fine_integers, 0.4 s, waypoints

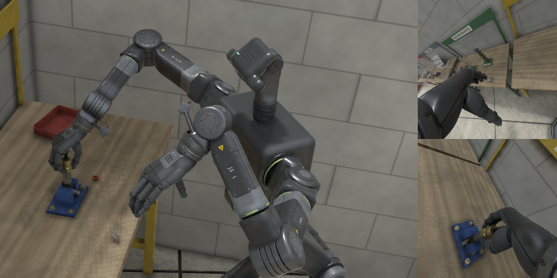R 479 -317 138, 0 0 -100, 100 9 0, 21, tips 14 29 124, 25 63 124, 7 67 125, -10 43 56, -22 42 51. L 418 245 458, 0 0 -100, -100 0 0, 96, tips 15 12 123, 21 -106 124, 4 -106 125, -13 -107 122, -28 -104 102. Base. Camera 852 1203 1381, -40 -71 -58, -90 43 10
47920,-31684,13842,21199,23139,-26,2129,1356,2878,12383,2471,6293,12449,657,6720,12517,-1021,4339,5575,-2185,4163,5081,41812,24544,45792,22186,-22153,6,9600,1504,1200,12308,2109,-10565,12424,399,-10618,12530,-1253,-10692,12153,-2813,-10436,10223,0,0,0

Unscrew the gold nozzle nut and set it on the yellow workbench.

47842,-31627,13831,21108,23186,-35,628,1340,5298,11481,2245,5325,12110,557,5131,11818,-1035,4369,5551,-2143,4162,5082,41813,24465,45805,22187,-22158,5,9600,1504,1200,12308,2109,-10565,12424,399,-10618,12530,-1254,-10692,12154,-2813,-10436,10223,23,-9,5
